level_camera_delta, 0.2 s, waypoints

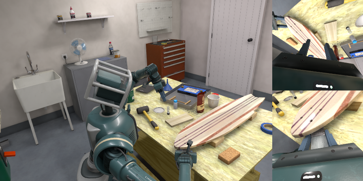R 228 777 843, 24 47 85, 96 0 -28, 49. L 140 527 1081, 35 93 -3, 10 -1 100, 49. Base. Camera 794, -3 39 92, 100 8 0

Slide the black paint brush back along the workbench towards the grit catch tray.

R500501500500500500517 L500500500 B500500500
